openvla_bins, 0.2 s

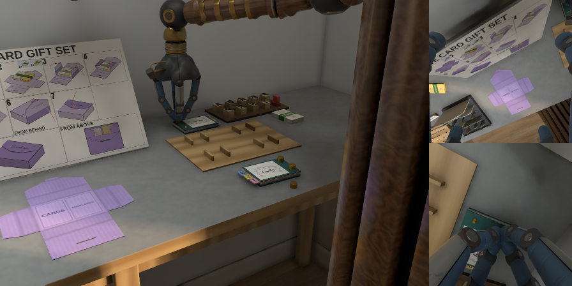R -107 -86 1263, 0 92 40, -20 -39 90, 0, tips 0 -8 180, 9 1 180, 0 10 179, -9 1 180. L -362 -331 918, 0 90 44, 67 -33 66, 195, tips 0 110 179, 110 0 179, 0 -110 179, -110 0 179. Camera 470, 0 -92 -40

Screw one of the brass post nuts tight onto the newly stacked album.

128 129 128 128 196 158 0 128 128 128 128 128 128 128 128 128 128 128 128 128 128 128 128 128 128 255 128 128 128 128 128 128 128 128 128 128 128 128
